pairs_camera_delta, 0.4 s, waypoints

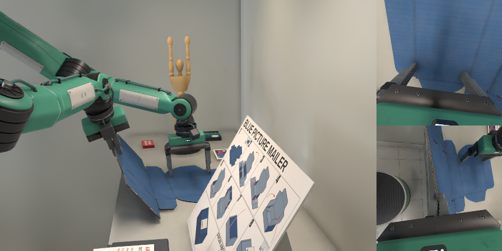R -194 67 1158, 20 75 62, 93 -34 11, 3. L 4 143 1356, 9 96 26, -99 12 -10, 110. Base. Camera 1266, -3 -97 -25

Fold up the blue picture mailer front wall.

R: position x=+70 y=-27 z=+6 rotation rx=-3.1 ry=-2.8 rz=+16.9 grip=-3 | L: position x=-1 y=+5 z=+2 rotation rx=+0.2 ry=+0.4 rz=-0.5 grip=+1 | base forward=+0 left=+0 turn_left=+0.0
